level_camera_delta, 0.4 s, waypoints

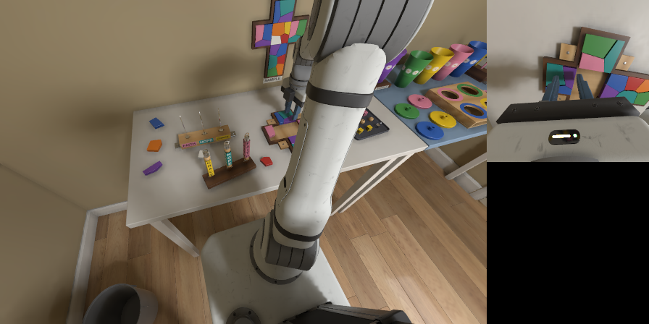R 181 486 564, 0 100 0, 51 0 -86, 34. Camera 527, 0 82 57, 100 0 0

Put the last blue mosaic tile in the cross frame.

R346487513500499500532
